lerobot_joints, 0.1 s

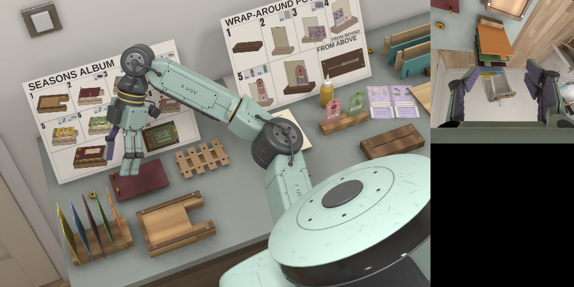R joints 21 97 -66 68 -55 104 136, 728 235 243, -37 47 -80, -92 -31 24, 82. Torso joints 618. Base. Camera -224 288 1337, 62 -19 -76, -39 -92 -9
{"j1.pos": 21.2, "j2.pos": 96.5, "j3.pos": -66.0, "j4.pos": 67.7, "j5.pos": -55.3, "j6.pos": 104.1, "j7.pos": 135.7, "grip.pos": 68, "t1.pos": 617.6, "forward.pos": 0.0, "left.pos": 0.0, "turn_left.pos": 0.0}

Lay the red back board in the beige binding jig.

{"j1.pos": 18.5, "j2.pos": 101.8, "j3.pos": -73.7, "j4.pos": 67.5, "j5.pos": -64.2, "j6.pos": 103.1, "j7.pos": 140.7, "grip.pos": 68, "t1.pos": 617.6, "forward.pos": 0.0, "left.pos": 0.0, "turn_left.pos": 0.0}
